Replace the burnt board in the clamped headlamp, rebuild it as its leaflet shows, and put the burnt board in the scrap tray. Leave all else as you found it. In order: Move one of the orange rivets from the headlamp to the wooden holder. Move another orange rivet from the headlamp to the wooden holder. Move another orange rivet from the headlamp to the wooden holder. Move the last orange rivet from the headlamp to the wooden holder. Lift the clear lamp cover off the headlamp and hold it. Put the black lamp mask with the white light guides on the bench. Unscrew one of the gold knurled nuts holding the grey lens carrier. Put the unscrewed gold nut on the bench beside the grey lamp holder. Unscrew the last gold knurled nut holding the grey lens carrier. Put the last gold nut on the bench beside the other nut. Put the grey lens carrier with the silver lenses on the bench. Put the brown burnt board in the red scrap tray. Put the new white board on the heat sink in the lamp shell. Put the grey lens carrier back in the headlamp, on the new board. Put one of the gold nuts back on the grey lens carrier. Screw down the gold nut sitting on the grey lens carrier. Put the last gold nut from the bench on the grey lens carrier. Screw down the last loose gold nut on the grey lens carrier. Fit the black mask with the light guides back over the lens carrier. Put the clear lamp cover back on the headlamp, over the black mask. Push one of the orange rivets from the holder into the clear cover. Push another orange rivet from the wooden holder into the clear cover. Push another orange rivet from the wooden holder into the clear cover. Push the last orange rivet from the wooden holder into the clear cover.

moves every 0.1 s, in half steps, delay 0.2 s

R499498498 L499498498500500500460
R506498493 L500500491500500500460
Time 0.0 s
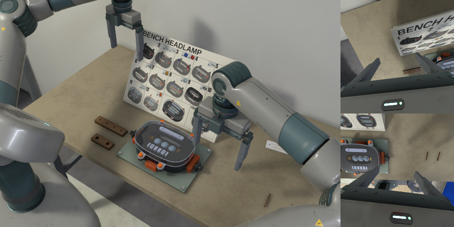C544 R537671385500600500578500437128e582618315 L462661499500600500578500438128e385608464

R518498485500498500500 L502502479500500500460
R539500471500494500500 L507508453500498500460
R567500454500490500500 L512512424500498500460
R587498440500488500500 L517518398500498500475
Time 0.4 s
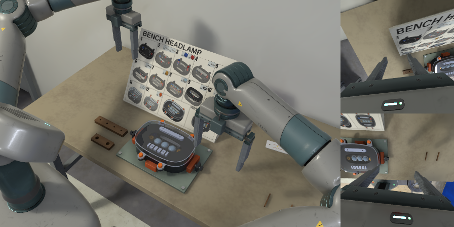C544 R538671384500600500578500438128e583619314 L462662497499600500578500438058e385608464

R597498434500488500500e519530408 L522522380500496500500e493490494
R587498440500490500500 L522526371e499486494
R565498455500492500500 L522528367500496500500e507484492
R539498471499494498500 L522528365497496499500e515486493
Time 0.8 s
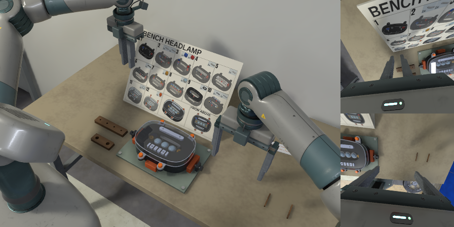C544 R552671375499600500582500443128e586623302 L466665481499600501579501439023e383607464

L522528365497496499500e523484494
L522528365497496499500e532482492
L522528365497496499500
L522528365497496499500
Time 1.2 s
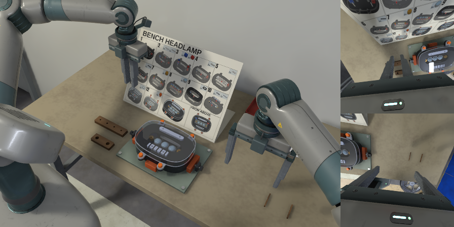C544 R559671370500600500584500446128e587626293 L470670460500600501581501441023e384604462

R499498498 L522528365498496501500
L522528365498496501500
L522528365498496501500e573470477
L522528365497496499500e578468473
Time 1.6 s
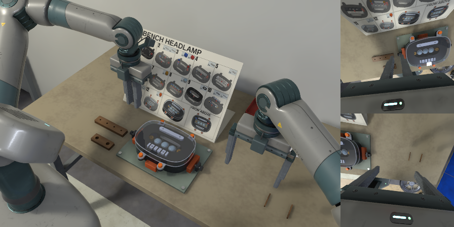C544 R559671370500600500584500446128e587625293 L473674441500600501582501442023e391600461

L522528365497496499500e584466468
L520534374497496499500
L517542389497496499500
L513546417
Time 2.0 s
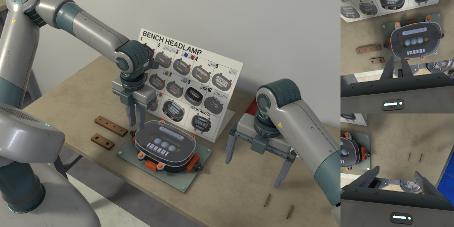C544 R559671370500600500584500446128e587625293 L477679416499600501583501445023e403594456

L506542451
L501530478
L498518492
hold
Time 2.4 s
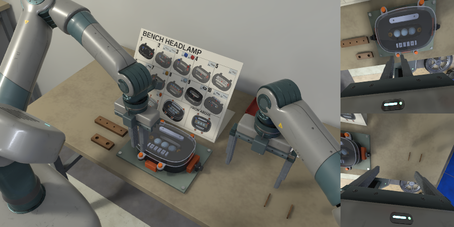C544 R560671370500600500584500446128e587625293 L480687403499600500584501446023e416592452

hold
hold
L497500499
hold
hold
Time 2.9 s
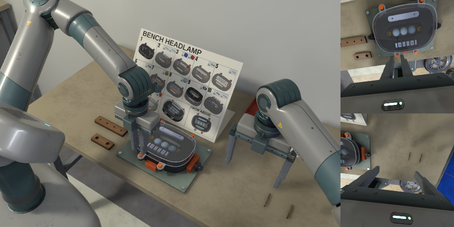C544 R559671370500600500584500446128e587625293 L480688403500600500584500446023e417593452

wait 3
R496496500
L496498500
hold
R496496500
hold
L497498499
hold
L497500499
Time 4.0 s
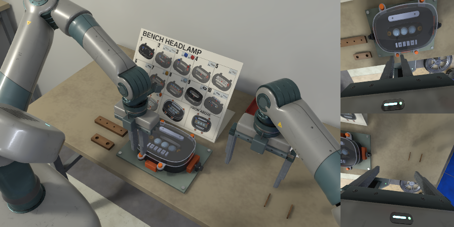C544 R559671370500600500584500446128e587625293 L480688403500600500584500446023e417594453

L497514497
L498528496
L498538496500498500500
L498538496
L497526497
hold
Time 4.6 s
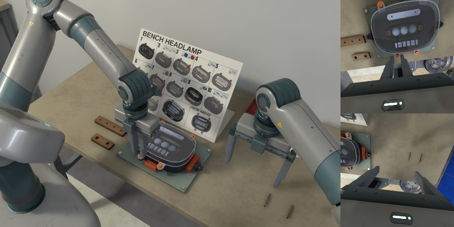C544 R559671370500600500584500446128e587625293 L480691402500600500584500446023e418595453

L497504499
hold
hold
R497498499
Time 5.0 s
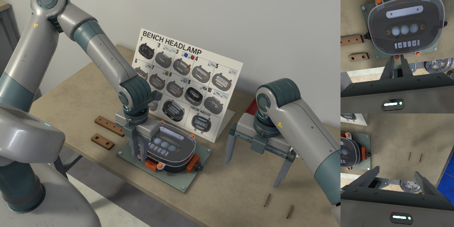C544 R559671370500600500584500446128e587625293 L480695402499600500585500447023e420597454

hold
L497498499500500500477
hold
hold
hold
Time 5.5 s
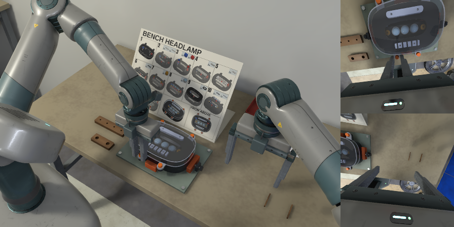C544 R559671370500600500584500446128e587625293 L480696402499600500585500447022e420597454

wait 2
L497486499
L497470499
L498442501e476472487
L495422504
L483422525
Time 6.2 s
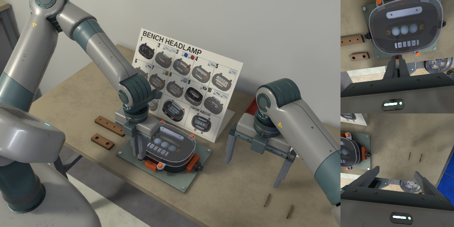C544 R559671370500600500584500446128e587625293 L480693402499600500585500447012e420596453

L467438553
L450472582
L439502603
L432522610e395548544
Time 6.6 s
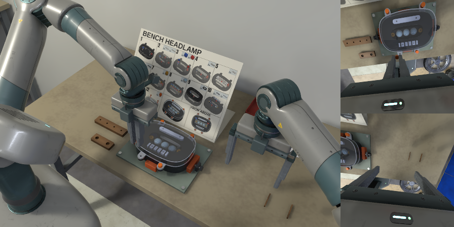C544 R559671370500600500584500446128e587625293 L477682407500600500585500447012e411592453

L431528613
L429530614
L434536610
L444552589
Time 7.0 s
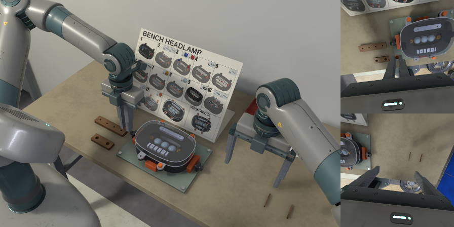C544 R559671370500600500584500446128e587625293 L467684425500600499585500447012e393599460

L460568562
L478564534e483538516
L491550513
L497528503502500499500
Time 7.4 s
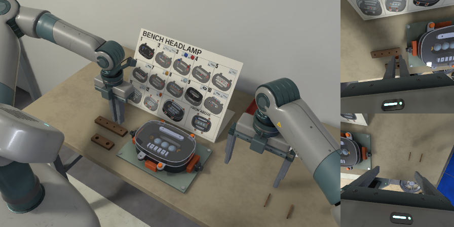C544 R559670370500600500584500446128e587625293 L459692438500600499585500447012e379609465

L497514499
hold
L499502498
hold
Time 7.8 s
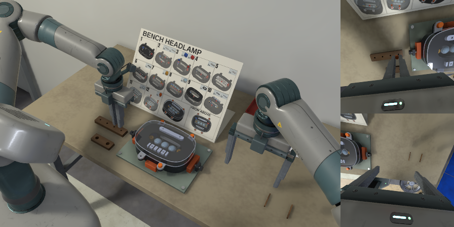C544 R559671370500600500584500446128e587625293 L458699440499600500585500447012e379612466

hold
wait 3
L502506495
L505514491502500499500
L504520489
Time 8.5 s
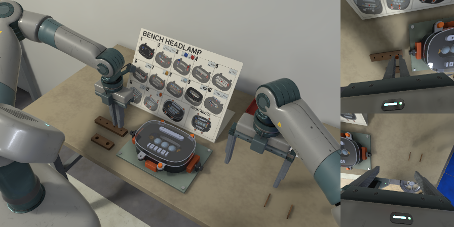C544 R559671370500600500584500446128e587625293 L458699440500600500585500447012e379612466

L501520493
hold
L497506499
L498508501
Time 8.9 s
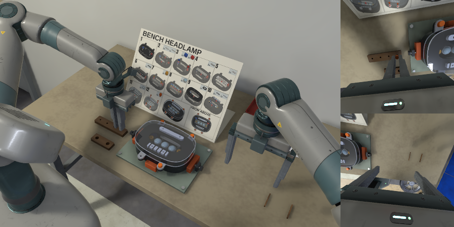C544 R559671370500600500584500446128e587625293 L458701439500600500585500447012e381613466

L500512500
L499514498
L499512498
hold
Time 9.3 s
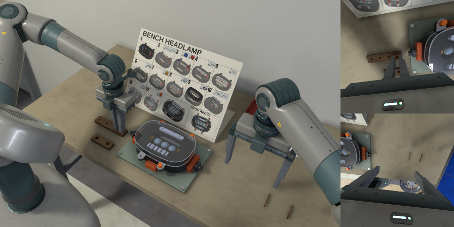C544 R559671370500600500584500446128e587625293 L458704439500600500585500447012e381614467

hold
hold
hold
L497498499500500500511
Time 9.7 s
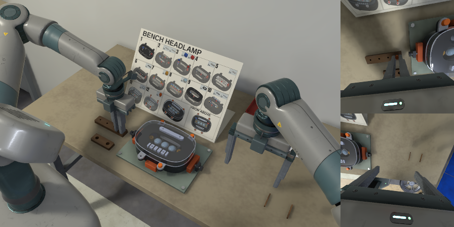C544 R559671370500600500584500446128e587625293 L458705439500600500585500447012e382615467

hold
hold
hold
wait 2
L499492498
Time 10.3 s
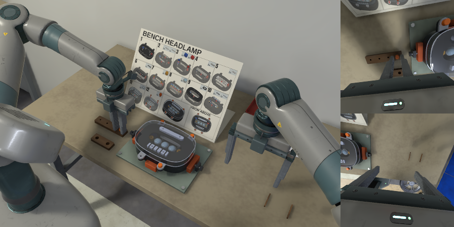C544 R559671370500600500584500446128e587625293 L458705439500600500585500447023e381615467

L499482498
L499458498
L501432497e492466486
L514418483e507454481
L531422457e538444478
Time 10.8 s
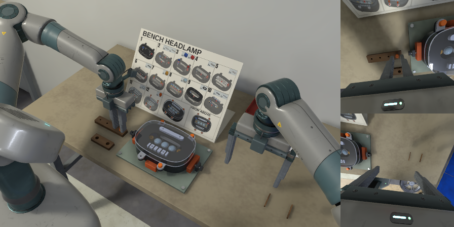C544 R559671370500600500584500446128e587625293 L458702439500600500585500447023e381614467

L553436429e573444477
L568452409e600446474
R499500498 L577464399e616448469
L580470395e621452462
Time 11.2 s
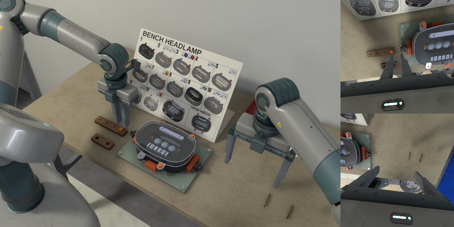C544 R559670370500600500584500446128e587625293 L463691434500600500585500447023e385606463

L581470395e621456458
L581472395e619460452
L581472393e616464447
L581472393e612468442
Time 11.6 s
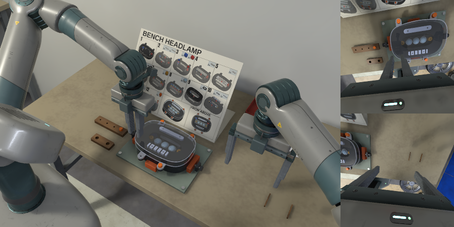C544 R559671370500600500584500446128e587625293 L478684415499600501585501447023e404597457

L574480402e604476444
L565494415e592488451
L546516437e573502467
L526538462e552516485
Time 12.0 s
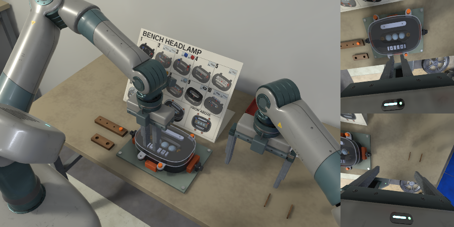C544 R559671370500600500584500446128e587625293 L491680398499600501585501447023e423590448

L510554482e537526499
L502564495e527530507
L497560499
L497552499
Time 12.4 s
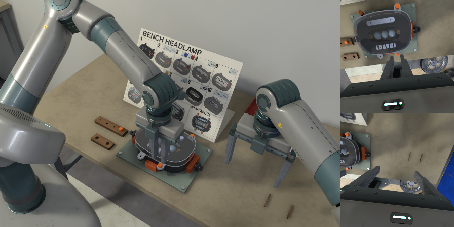C544 R559671370500600500584500446128e587625294 L496687392499600501585501447023e434591443

L497536499
L497520499
hold
hold
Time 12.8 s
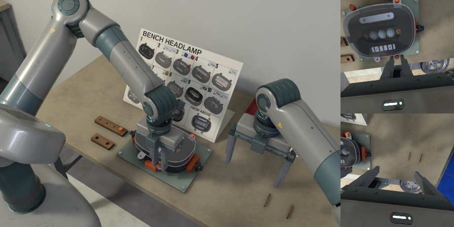C544 R559671370500600500584500446128e587625293 L496695392500600500585501447023e437595444

hold
L497498499500500500477
hold
hold
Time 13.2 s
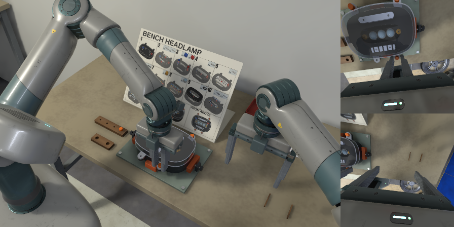C544 R559671370500600500584500446128e587625293 L496696392500600500585500447023e438596444

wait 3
L497486499
L497468499
L498438501
L492418506
